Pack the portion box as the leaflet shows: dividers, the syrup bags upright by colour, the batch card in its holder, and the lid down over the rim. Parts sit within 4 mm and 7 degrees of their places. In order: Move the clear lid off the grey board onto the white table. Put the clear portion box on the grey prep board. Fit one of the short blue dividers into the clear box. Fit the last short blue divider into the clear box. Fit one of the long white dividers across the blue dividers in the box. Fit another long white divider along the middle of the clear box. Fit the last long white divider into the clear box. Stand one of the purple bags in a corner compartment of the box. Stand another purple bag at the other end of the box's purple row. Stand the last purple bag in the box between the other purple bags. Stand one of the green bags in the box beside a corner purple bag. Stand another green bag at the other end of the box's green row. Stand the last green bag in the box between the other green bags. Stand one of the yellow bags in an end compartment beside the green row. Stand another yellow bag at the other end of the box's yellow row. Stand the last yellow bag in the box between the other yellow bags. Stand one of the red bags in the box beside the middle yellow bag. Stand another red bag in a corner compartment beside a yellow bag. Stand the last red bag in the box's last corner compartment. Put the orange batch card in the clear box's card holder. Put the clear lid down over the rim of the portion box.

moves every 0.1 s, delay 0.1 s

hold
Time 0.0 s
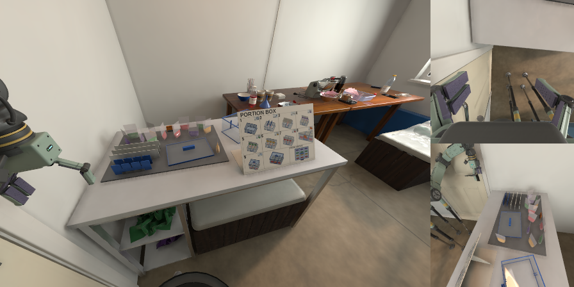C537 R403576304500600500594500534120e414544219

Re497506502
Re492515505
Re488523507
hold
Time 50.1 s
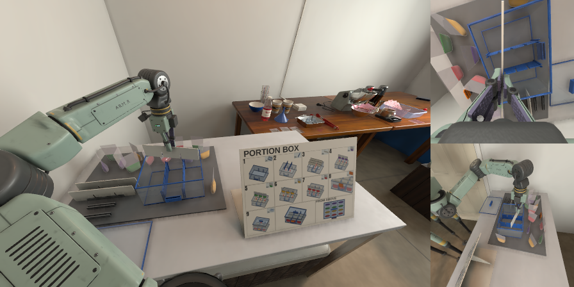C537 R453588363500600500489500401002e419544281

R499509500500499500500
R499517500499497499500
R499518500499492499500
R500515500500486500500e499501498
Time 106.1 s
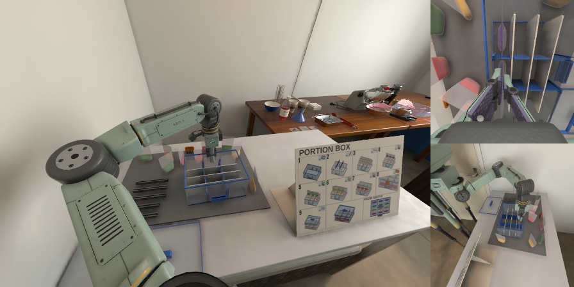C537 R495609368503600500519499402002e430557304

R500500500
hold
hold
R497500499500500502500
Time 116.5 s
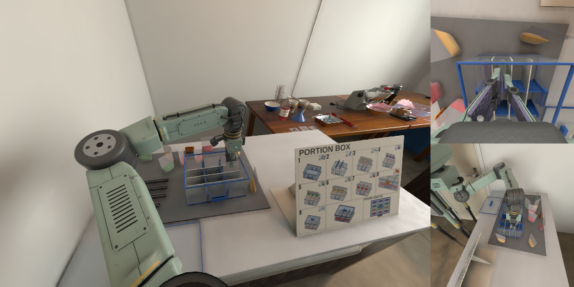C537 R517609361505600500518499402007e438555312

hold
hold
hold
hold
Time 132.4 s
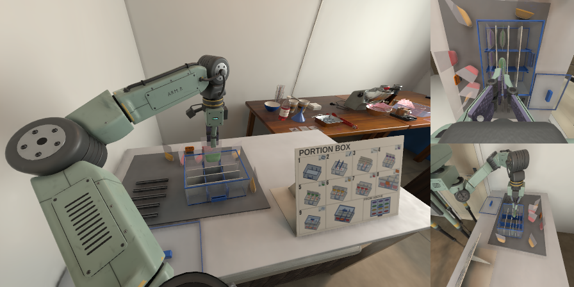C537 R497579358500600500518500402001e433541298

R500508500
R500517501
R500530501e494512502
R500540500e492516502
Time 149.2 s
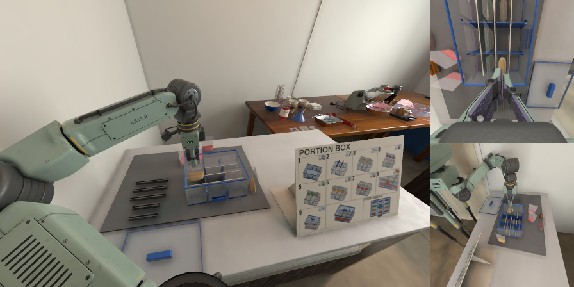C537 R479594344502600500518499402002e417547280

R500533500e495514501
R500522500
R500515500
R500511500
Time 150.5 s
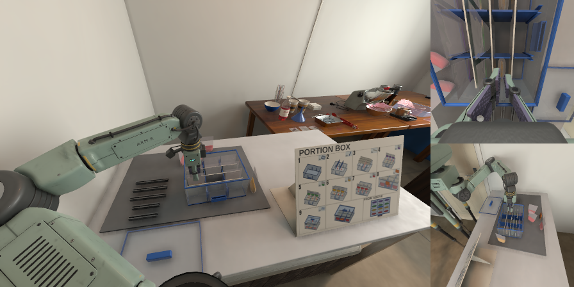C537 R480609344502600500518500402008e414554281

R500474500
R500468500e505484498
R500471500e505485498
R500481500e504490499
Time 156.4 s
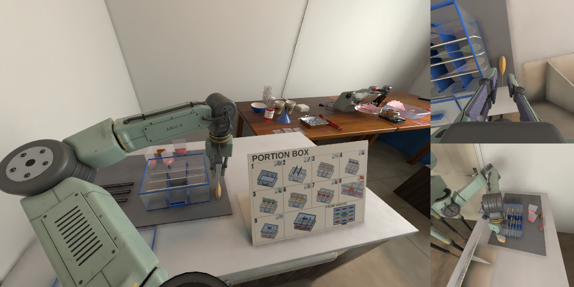C537 R502600341500600500600500495020e425550295

R501525499
R501523499
R500514499
R500505500
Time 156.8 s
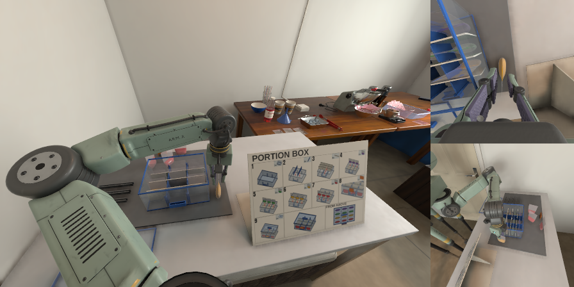C537 R502610340500600500600500495020e424554296

hold
R500500500500500500486
hold
hold
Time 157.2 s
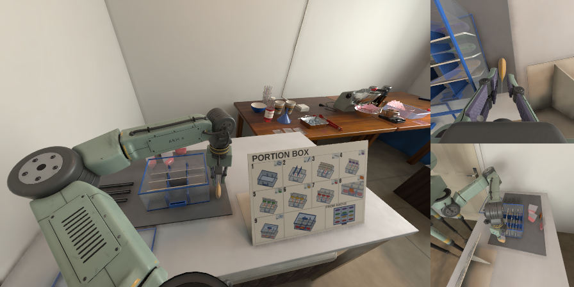C537 R502610340500600500600500495016e424555296

hold
hold
hold
hold
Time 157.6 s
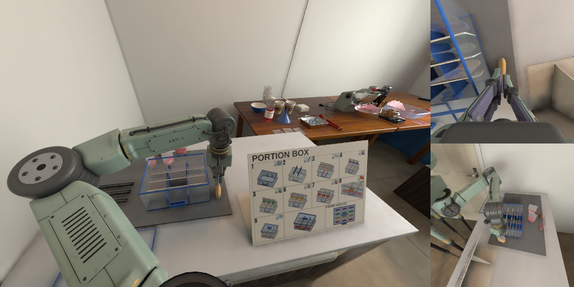C537 R502610340500600500600500495002e424555296

hold
R500499500
R500493500
R500486500500502500500e502492498
R500479500500508500500e503490498
R500473500499513500500
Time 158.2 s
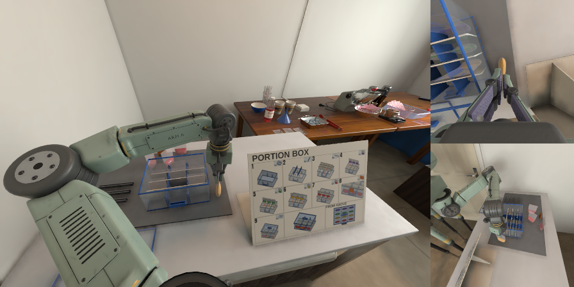C537 R502606340500600500600500493002e424553296

R500468500499516500500
R500465501500518500500
R501464500500519500500
R501465500500519500500e507490503
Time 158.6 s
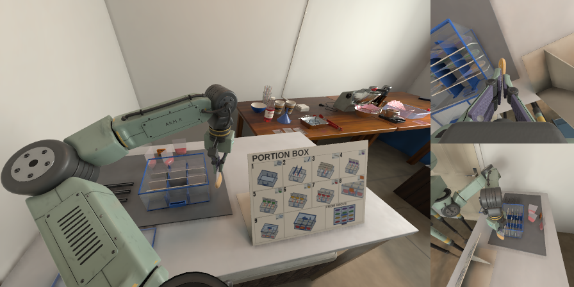C537 R502592341500600500595500469002e425550296

R500464500500519500500
R498465500500519501500
R491473501500519501500
R482484501500518500500e494497490
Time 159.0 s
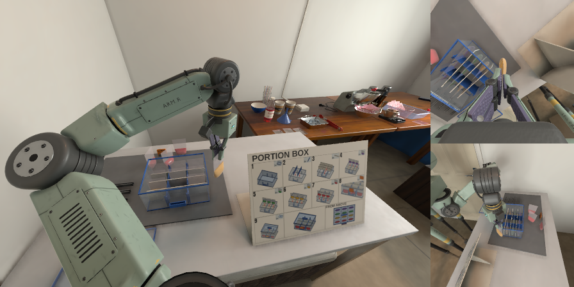C537 R502578341500600500583500444002e428547297

R471492501499518500500e487496480
R466497500500519500500e485497476
R464500501500519500500e484500476
R464501501500519500500e485504479
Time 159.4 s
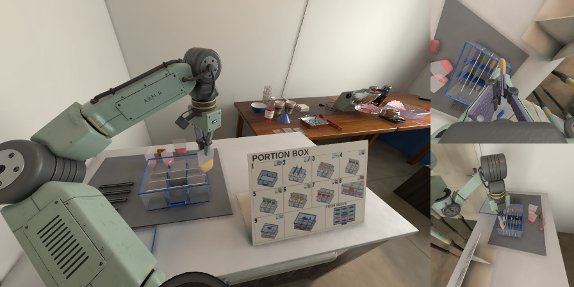C537 R490574341501600500564500423002e424546291

R464500501500519501500e487502479
R463500501500519501500e488501478
R463500501500519500500e490497476
R465501501500518500500e490500478
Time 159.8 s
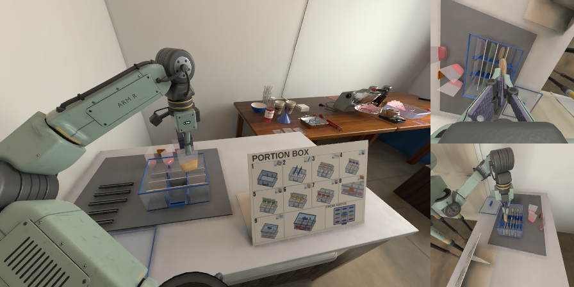C537 R474575342500600500541500409002e418547281

R468503501500517500500e492500481
R475506500500515501500e494499484
R484510500500509501500e496500488
R492513500e496504494
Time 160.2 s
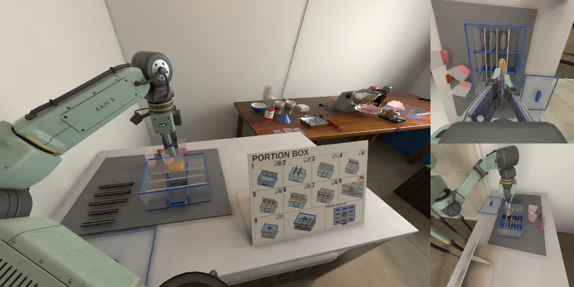C537 R462576342500600500519500402002e414547273

R497510500
R499504500
hold
hold
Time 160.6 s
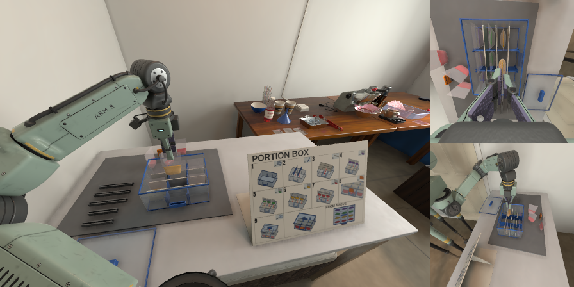C537 R461580342500600500518500402002e413549271

R501506500501501498500
R502516500501501495500
R501529500
R501540500e494511492
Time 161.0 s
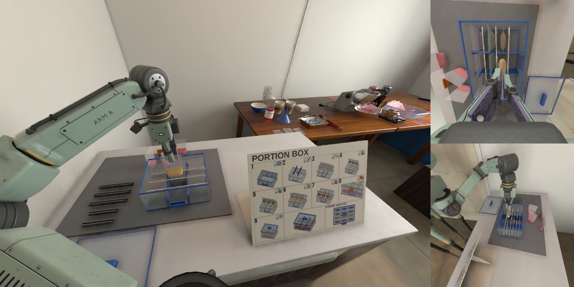C537 R461584342504600501517500401002e411552271

R501545500e496503489
R500542500e496506492
R499534500e496510496
R500524500
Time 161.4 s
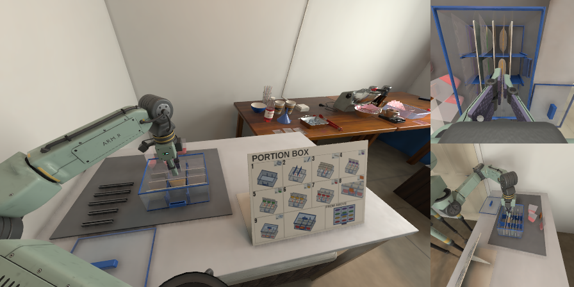C537 R461602342504600500517499401002e409556268

R500516500
R500511500
hold
R500502500500500500503
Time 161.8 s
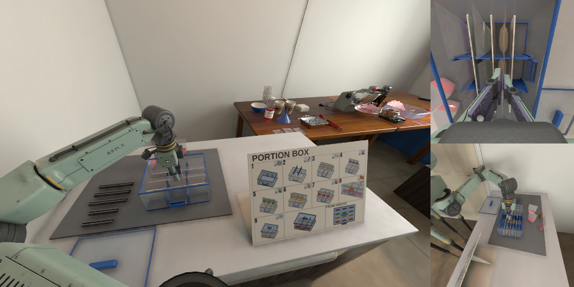C537 R461609342504600500517500401002e408559268

hold
hold
hold
hold
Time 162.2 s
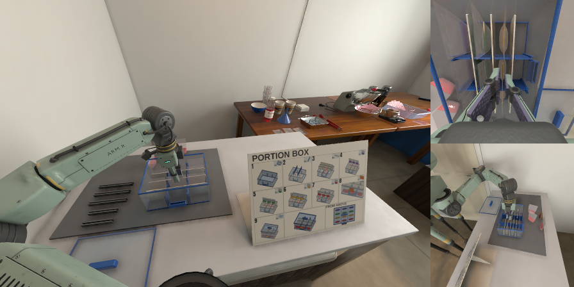C537 R461609342504600500517500401008e408560268

hold
R500490500
R500478500
R500463500e505482500
R500454502500500500512e508475501
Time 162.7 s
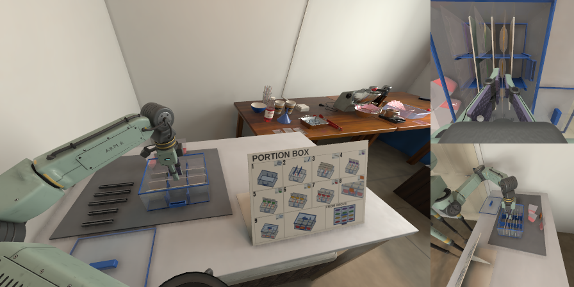C537 R461604342504600500517500401008e409558268

R498457515500500501500
R495465531
R493481545499500501500
R492495552e519495540
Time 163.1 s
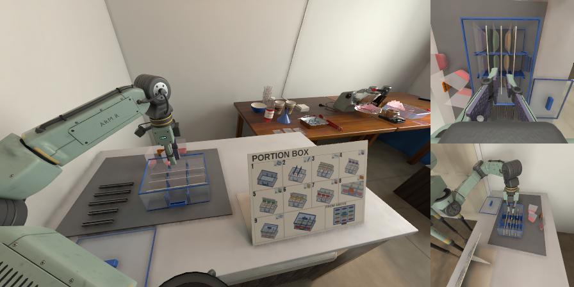C537 R460587348504600501517500401018e413549273

R491501555500500502500e521497539
R490501557e524500541
R491501556e526503540
R490502557501500502500e531503542
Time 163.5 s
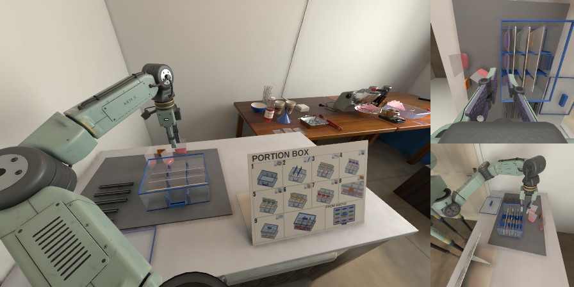C537 R457585370503600499517499401020e422548290

R491503556e536504544
R491507555e539507542
R492520547e534512535
R493532537502500502500
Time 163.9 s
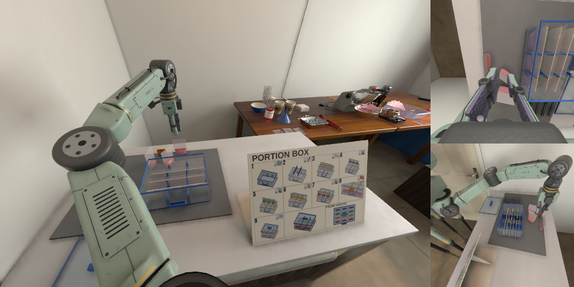C537 R453586394502600499517498401020e437550309

R496533522
R498528511
R499516503
hold
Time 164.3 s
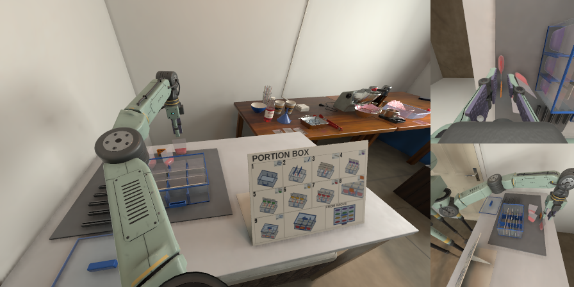C537 R452598404501600500517500401020e444557316

R500501500
hold
hold
hold
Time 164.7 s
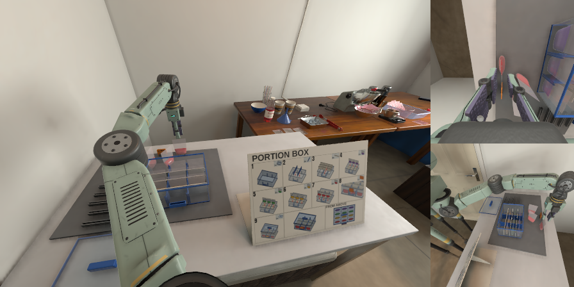C537 R451600404500600500517500401020e443558316

R500510501
R500520501499500500500
R499526501
R499524500
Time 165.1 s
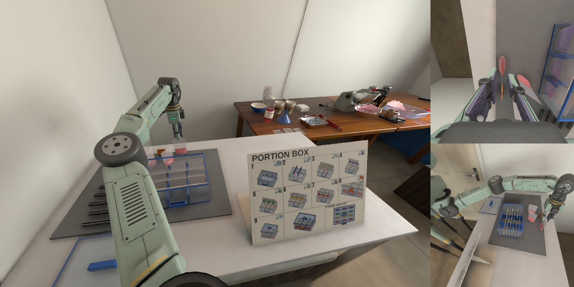C537 R451604405500600500517500401020e442560316

R499514500
R500504500
Re500496499
R500500500500500501486
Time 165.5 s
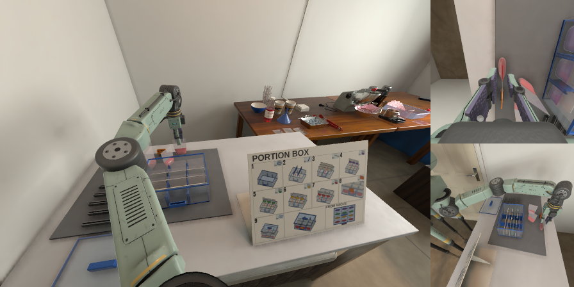C537 R451610405500600499517499401020e441563316

hold
R501500500500500500500
hold
R500500500
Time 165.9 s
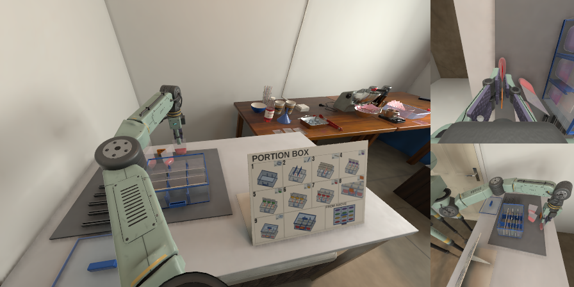C537 R451610405500600499517500401005e441562316

hold
hold
hold
R500492500
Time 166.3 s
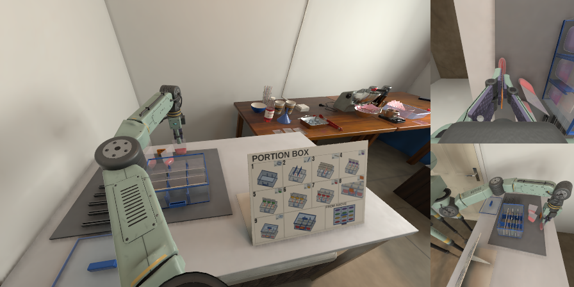C537 R451610405500600499517500401002e441562316

R500482500
R500468500
R500458499
R501450496
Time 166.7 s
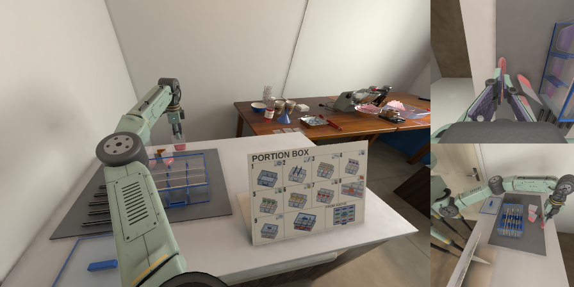C537 R451601405500600499517500401002e443559317

R502449490e510473495
R504456475
R506470459
R507485449e458488458
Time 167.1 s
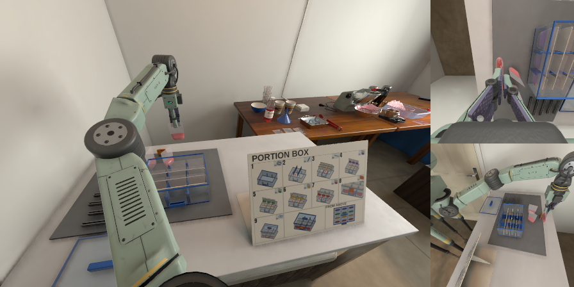C537 R452581397499600500517500401002e445549314

R509495445e459491455
R509500443e464495456
R509501443e469497457
R509501444e474498459
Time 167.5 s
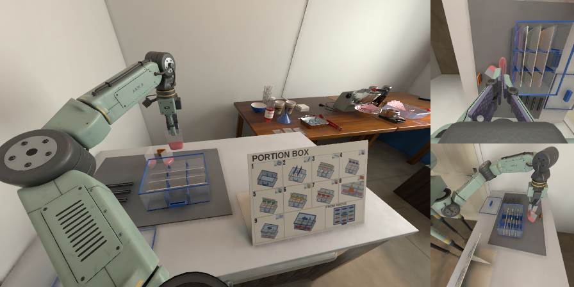C537 R456579374499600501517501401001e428544295

R510500444499500499500e477498459
R510500443e480499459
R509501444e483500460
R508501446e485502462
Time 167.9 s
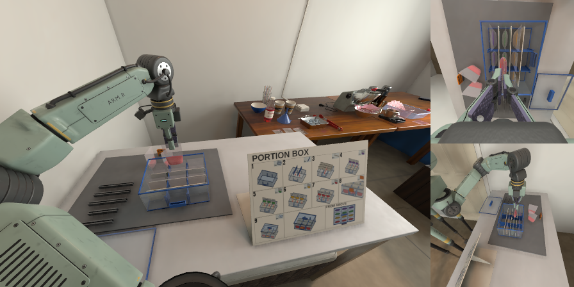C537 R460579351499600501517501401001e418543277

R507501451e488502466
R506502465e492503476
R504503478e495503485
R502503489
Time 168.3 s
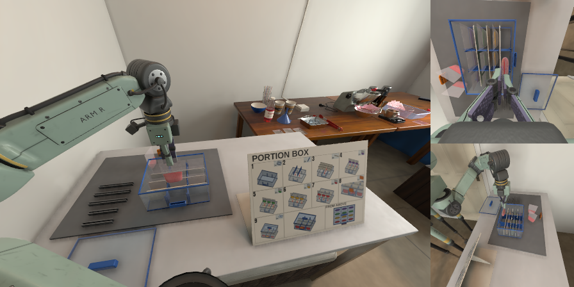C537 R463579333499600501517501401001e413544263

hold
hold
hold
hold
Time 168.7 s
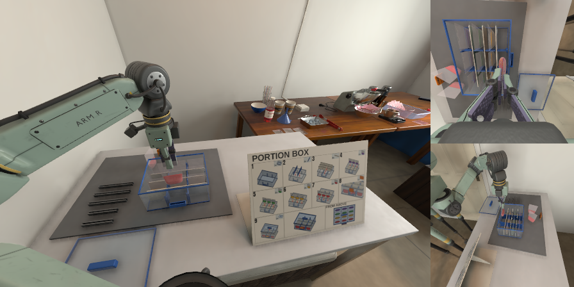C537 R463580331500600500517500401001e412544261

R500508501
R500517501
R500530501500499500500e495512499
R500539501e493516498
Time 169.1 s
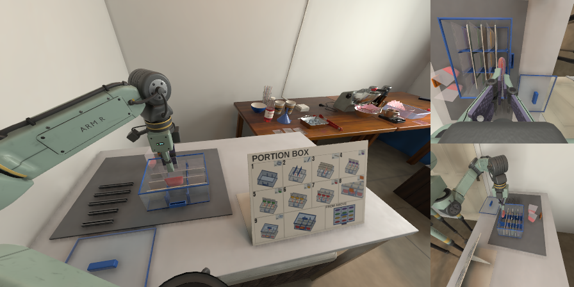C537 R463585331500600500517500401001e411546262

R500545500e492520498
R500543500e493519499
R500533499e495515499
R500523499e496511498
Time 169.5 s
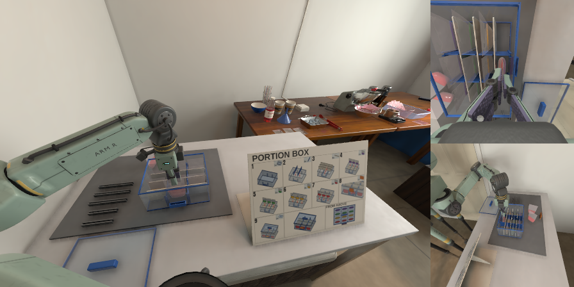C537 R463603331500600500518500402001e408554261

R500515500e498507499
R500510500
R500505500
R500502500500500500503
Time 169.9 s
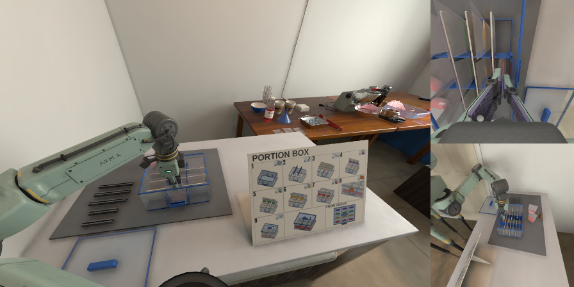C537 R463609331500600500518500402001e407557261

hold
hold
hold
hold
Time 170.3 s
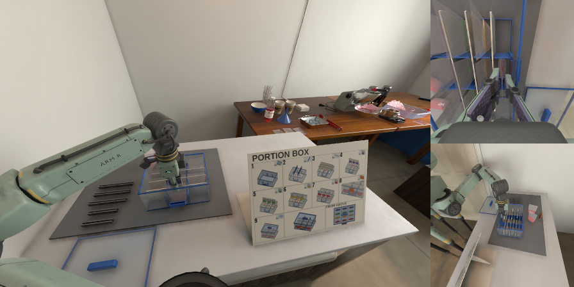C537 R463609331500600500518500402008e407557261

R500489500
R500477500500499500500
R500462500500494500500e506480499
R499454502500489500512e509473499
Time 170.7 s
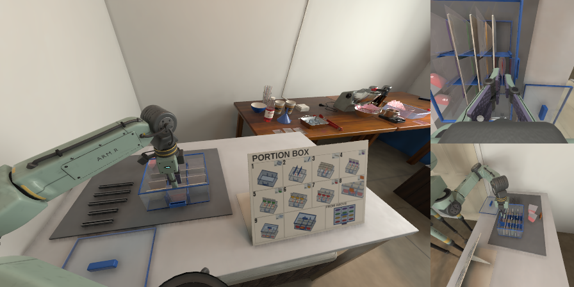C537 R463602331500600500519500402008e408555261

R496457509500484500500e511472502
R492467519500481499500e511477508
R485482533499480499500e511485518
R480494545500480500500e511491526
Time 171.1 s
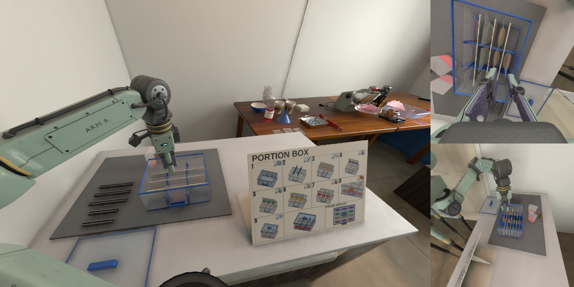C537 R460586337500600500542500409020e412545262

R478500550500480501500e512495531
R479501550500480501500e513496532
R478501550501480500500e514498533
R478501551501480501500e516501535
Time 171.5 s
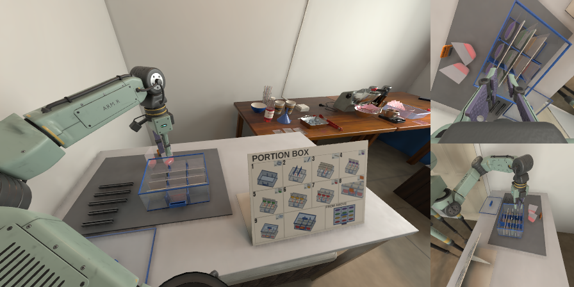C537 R451586358501600499567498426020e417542275

R479503548501480501500e516504533
R480508546501480501500e517506533
R483519537501484501500e512511527
R487529529501489501500e507514521
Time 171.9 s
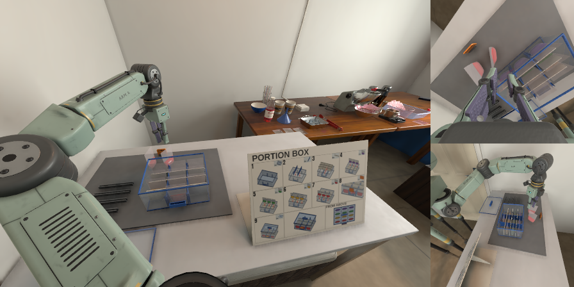C537 R443587377501600499585498447020e424543289

R492532518501494501500
R496528509
R499517502
hold
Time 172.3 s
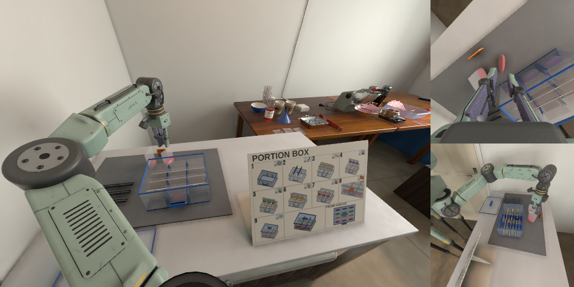C537 R440599384501600499589499454020e426549296

hold
hold
R500510501501501500500
R500520501501502500500
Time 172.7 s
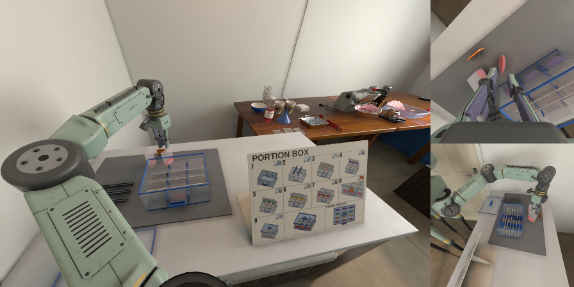C537 R440600384500600500589500454020e425550295

R500525501
R501523501500502500500e497508500
R501515500
hold
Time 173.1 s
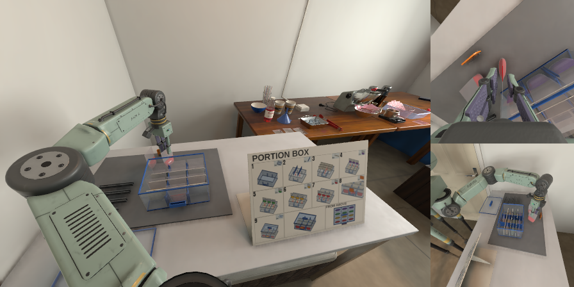C537 R440610384500600500587500451020e423554295

hold
R500499500500500500486
hold
hold
